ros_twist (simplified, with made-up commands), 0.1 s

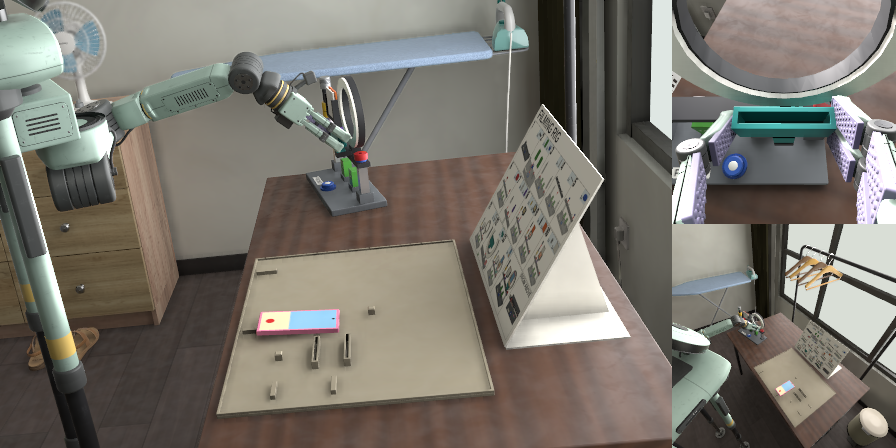R 801 103 944, 70 -18 -69, -25 -97 0, 77. Base. Camera -23 -1596 1497, 39 84 -38, 88 -46 -11

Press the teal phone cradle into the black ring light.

twist: {linear: {x: -0.003, y: 0.001, z: 0.022}, angular: {x: 0.00, y: 0.00, z: 0.00}}
gripper: {position: 0.067}
cmd_vel: {linear: {x: 0.000, y: 0.000}, angular: {z: 0.00}}
